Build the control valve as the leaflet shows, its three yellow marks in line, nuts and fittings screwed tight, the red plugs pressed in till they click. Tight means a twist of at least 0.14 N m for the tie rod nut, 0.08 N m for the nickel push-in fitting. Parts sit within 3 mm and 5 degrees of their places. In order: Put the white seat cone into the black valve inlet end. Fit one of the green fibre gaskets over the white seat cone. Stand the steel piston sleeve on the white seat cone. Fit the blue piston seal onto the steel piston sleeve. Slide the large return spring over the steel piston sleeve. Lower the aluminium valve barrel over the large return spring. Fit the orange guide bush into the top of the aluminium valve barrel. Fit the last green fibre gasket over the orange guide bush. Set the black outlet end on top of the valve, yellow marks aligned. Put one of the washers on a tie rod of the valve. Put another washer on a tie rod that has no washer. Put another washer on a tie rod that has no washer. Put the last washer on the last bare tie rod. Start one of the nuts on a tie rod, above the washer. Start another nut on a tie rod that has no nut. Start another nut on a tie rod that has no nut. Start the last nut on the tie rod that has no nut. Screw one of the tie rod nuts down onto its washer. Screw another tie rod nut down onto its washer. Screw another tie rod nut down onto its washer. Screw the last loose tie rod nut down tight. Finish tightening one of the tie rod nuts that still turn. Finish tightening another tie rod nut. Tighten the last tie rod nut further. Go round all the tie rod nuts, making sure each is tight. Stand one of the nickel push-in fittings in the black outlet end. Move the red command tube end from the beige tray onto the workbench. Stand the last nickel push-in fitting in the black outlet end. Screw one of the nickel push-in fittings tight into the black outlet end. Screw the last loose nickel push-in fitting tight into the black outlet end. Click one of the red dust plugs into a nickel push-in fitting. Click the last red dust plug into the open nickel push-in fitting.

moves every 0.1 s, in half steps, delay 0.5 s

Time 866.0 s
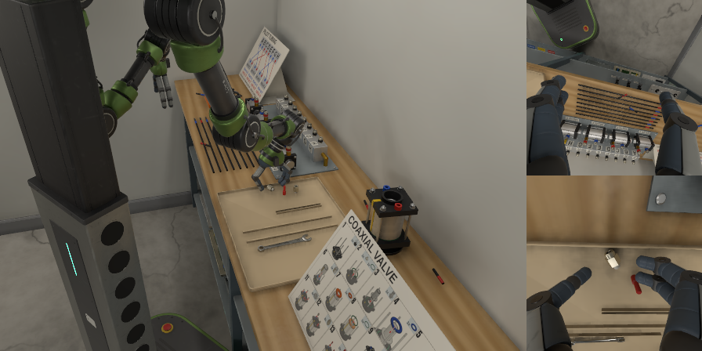C533 R509724568504600496592498540055t500462637i512535636m488534634e483637506 L409662619500600500456500590126t500575645i512426647m488426647e376647539

Rt500506497i500496498m500495498
Rt500501500i500499500m500499500
R499500497m500501501
R499504497500502500500m500502501
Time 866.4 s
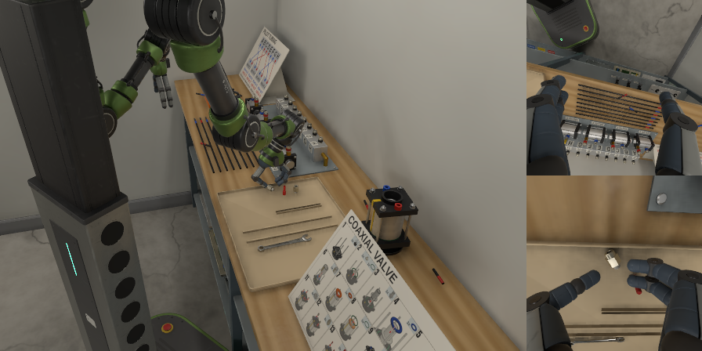C533 R509724567504600496592498540032t500474630i512523631m488523631e483637506 L409662619500600500456500590126t500575645i512426647m488426647e376647539

R499510497500506500500
R501518498500508500500
R501524498500510500500
R499526497
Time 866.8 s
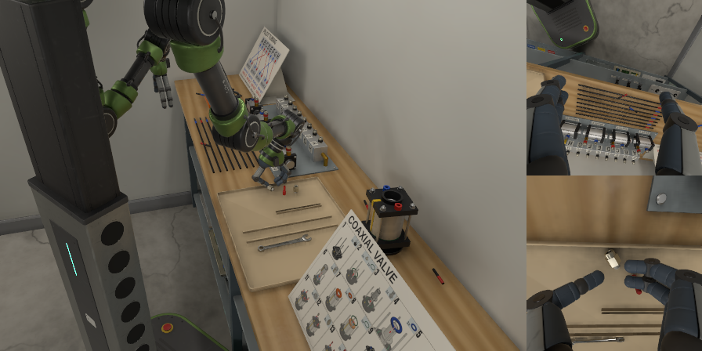C533 R509724567504600496592498540024t500479628i512520629m488519630e483637506 L409662619500600500456500590126t500575645i512426647m488426647e376647539

R498522499
R498516499
R498510499
hold
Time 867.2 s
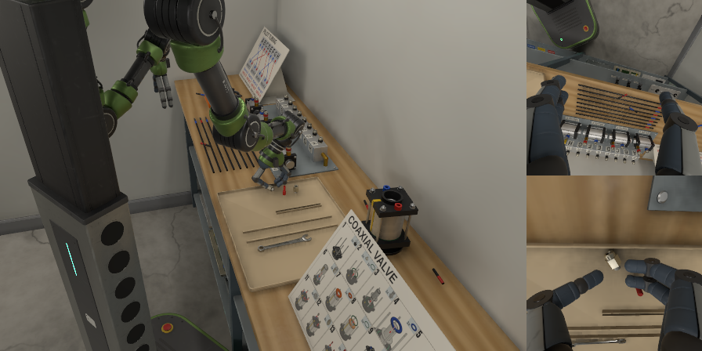C533 R509725567504600496592498538027t500478629i512521630m488521631e483637506 L409662619500600500456500590126t500575645i512426647m488426647e376647539

hold
R501500498
hold
hold
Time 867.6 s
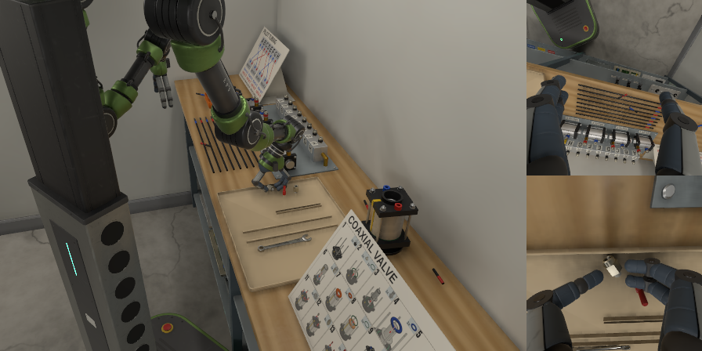C533 R509729568503600496594498535027t500478629i512521630m488521631e484636508 L409662619500600500456500590126t500575645i512426647m488426647e376647539

hold
Rt500505500i500495500m500495500
R499500497
Rt500505500m500495500
Rt500505500i500495500m500495500
Rt500505500i500495500m500495500
Rt500500501i500498500m500495500
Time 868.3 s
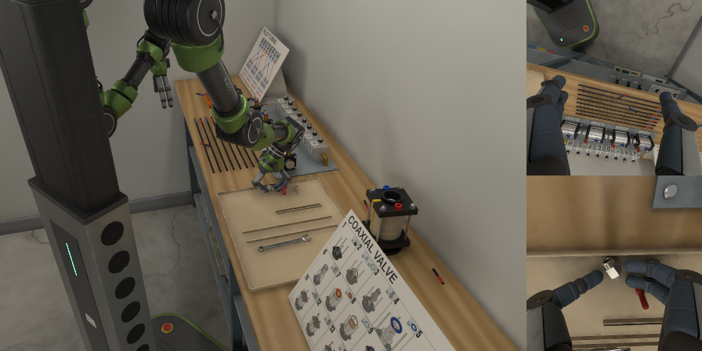C533 R509730568504600496594498535027t500477629i512521630m488521631e484635509 L409662619500600500456500590126t500575645i512426647m488426647e376647539

Rt500499500i500501500m500495500
Rm500495500
Rm500495500
R499498497m500495500
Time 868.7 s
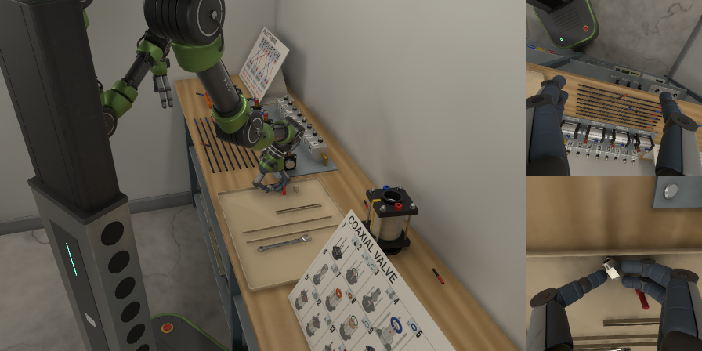C533 R509730568504600496594498535016t500483629i512516630m488516631e484635509 L409662619500600500456500590126t500575645i512426647m488426647e376647539

Ri500499499m500500499
Rt500503499i500497499m500499499
R499500497t500505498i500496498m500498498
Rt500506497i500496498m500497498
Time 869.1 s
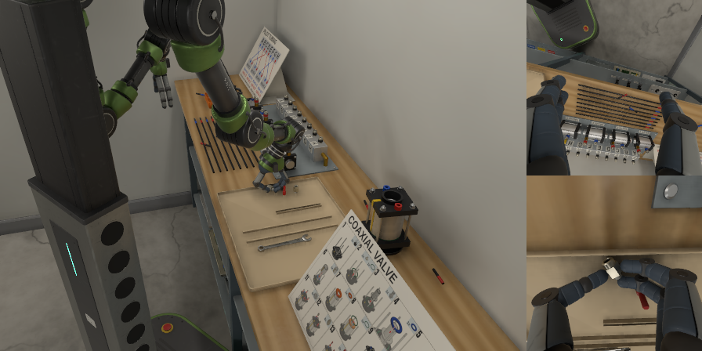C533 R509730568504600496594498535013t500484629i512516631m488510631e484635509 L409662619500600500456500590126t500575645i512426647m488426647e376647539

Rt500503499i500497499m500499499
Ri500496499m500499500
hold
hold
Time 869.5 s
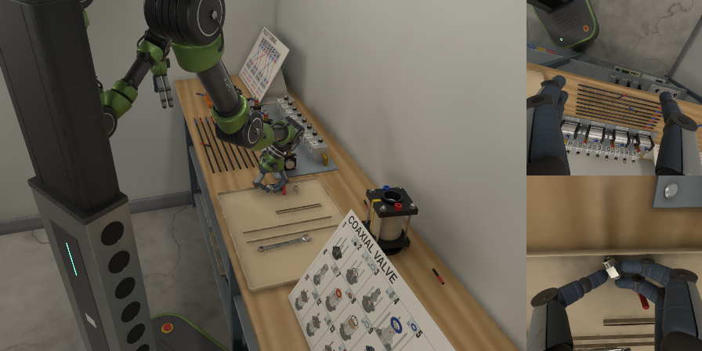C533 R509730567504600496594498535011t500483629i512516630m488508630e484636508 L409662619500600500456500590126t500575645i512426647m488426647e376647539

Rt500503499
hold
hold
hold
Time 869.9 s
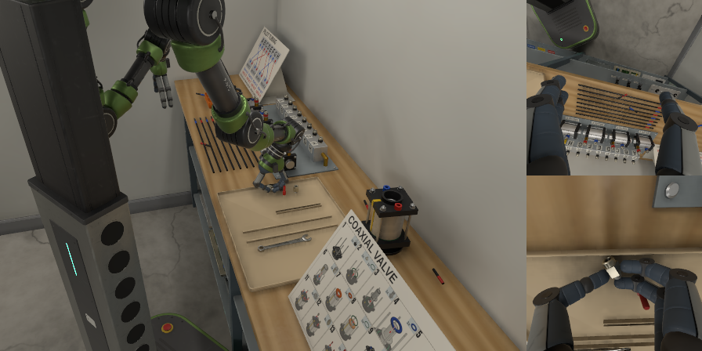C533 R509730567504600496594498535009t500485629i512516631m488506630e484636509 L409662619500600500456500590126t500575645i512426647m488426647e376647539

hold
R501498498
R501496498
hold
R498494499
R498494499
R498492499
R499492497
R499488497
R501486496
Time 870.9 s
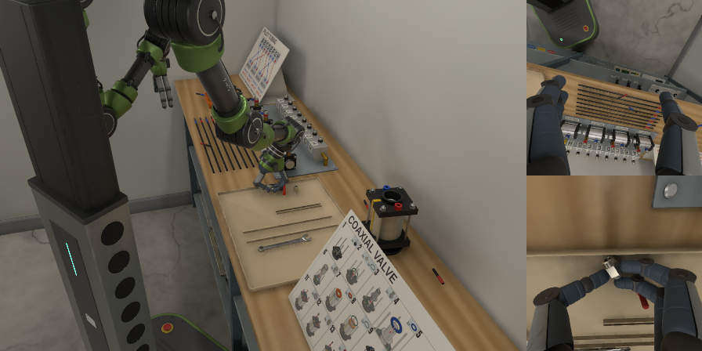C533 R509729567504600496594498535009t500485629i512516631m488506630e484636508 L409662619500600500456500590126t500575645i512426647m488426647e376647539

R501482496
R502480494
R502478494
R502480494
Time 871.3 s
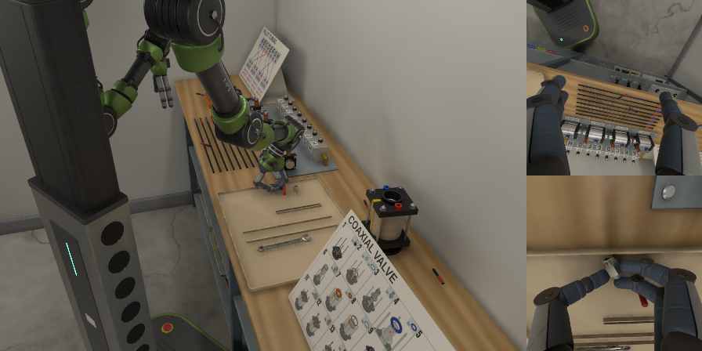C533 R509729568504600496594498535008t500486629i512515631m488506630e484636508 L409662619500600500456500590126t500575645i512426647m488426647e376647539

R501484496
R501488496
R501492498i500495498m500499500
hold
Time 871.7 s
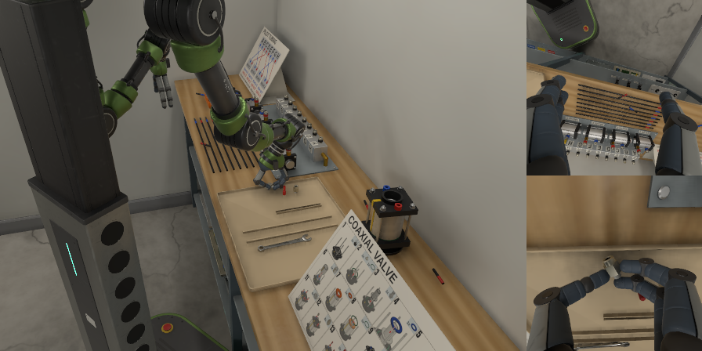C533 R509727567504600496594498535008t500486629i512515631m488506630e483637507 L409662619500600500456500590126t500575645i512426647m488426647e376647539

hold
hold
hold
Rt500505497i500494497m500497498
